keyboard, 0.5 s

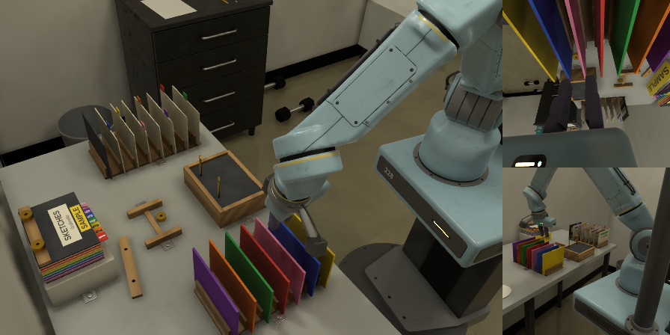R 69 573 494, -13 97 21, -78 3 -62, 19. Base. Camera 1507, 3 67 74, 100 -5 0

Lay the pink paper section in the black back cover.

> d3 f9 s5 k1 e4 j1
